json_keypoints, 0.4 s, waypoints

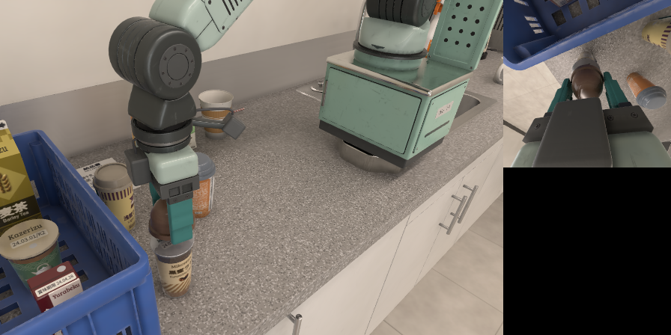R 623 37 146, 0 0 -100, -19 -98 0, 60. Camera 809 387 492, -57 -60 -56, -75 66 5
{"arm": {"points": [622.9, 36.4, 265.5, 630.3, 76.0, 145.6, 614.9, -2.9, 145.5]}}

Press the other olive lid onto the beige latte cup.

{"arm": {"points": [634.0, 39.5, 261.5, 642.1, 78.6, 141.6, 625.5, 0.9, 141.5]}}
